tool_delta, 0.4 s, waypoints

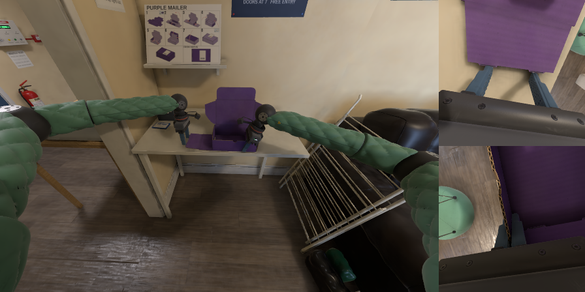R 128 481 587, -34 94 2, 5 0 100, 3. L -191 485 677, 4 100 -8, -10 -7 -99, 64. Base. Camera 501, 0 62 79, 100 0 0

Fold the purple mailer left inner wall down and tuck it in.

R500499509501500500498 L504502501509546497499 B500500499
